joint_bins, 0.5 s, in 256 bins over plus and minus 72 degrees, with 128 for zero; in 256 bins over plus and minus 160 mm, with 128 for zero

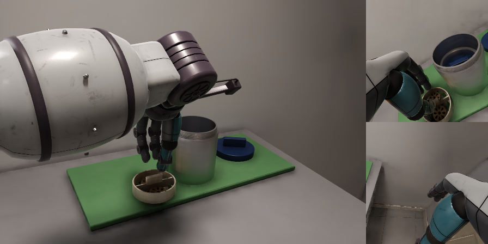R joints 120 51 -38 119 -106 115 -128, 645 -254 329, 0 0 -100, 100 0 0, 119, tips 21 -14 152, 30 130 154, 6 130 155. L joints 139 75 -96 128 58 -87 81, 667 367 95, 4 2 -100, -89 -45 -5, 23, tips 22 -37 152, 29 -80 153, 6 -81 154. Torso joints 290. Base. Camera 79 342 423, 92 -4 -39, -2 -100 5

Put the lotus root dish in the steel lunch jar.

128 128 128 128 128 128 128 255 128 128 128 128 128 128 128 128 128 130 128 125 128 128 129 129 63 128 130 129 128 127 129 128 127 129 129 128 128 128
